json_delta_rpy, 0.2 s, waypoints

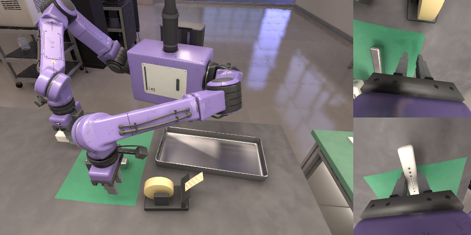R 476 -184 66, 0 0 -100, -97 -22 0, 28. L 586 33 60, -1 0 -100, 97 25 -1, 24. Base. Camera 817 289 566, -72 -24 -65, -33 94 1

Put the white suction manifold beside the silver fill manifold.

{"right": {"position": {"x": -12.8, "y": 81.6, "z": 5.2}, "rotation": {"roll": 0.1, "pitch": 0.0, "yaw": 0.8}, "grip": 0.20}, "left": {"position": {"x": 7.7, "y": 6.1, "z": -0.6}, "rotation": {"roll": 0.2, "pitch": -0.4, "yaw": 0.0}}, "base": {"forward": 0.1, "left": 0.0, "turn_left": 0.0}}
